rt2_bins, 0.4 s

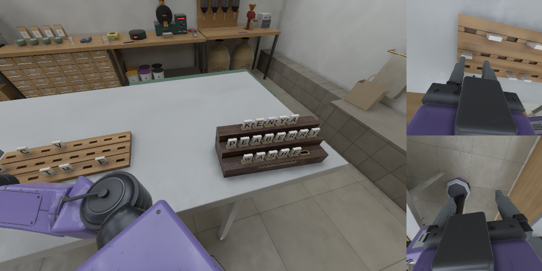R 430 -519 1386, 0 0 -100, -17 -99 0, 94. L -186 772 1151, 1 0 -100, 87 -49 1, 42. Base. Head 45 46. Camera 106 58 1557, 49 49 -72, 71 -71 0

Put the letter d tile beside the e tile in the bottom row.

0 128 128 128 128 128 128 0 121 131 122 128 128 128 142 128 128 128 128 128
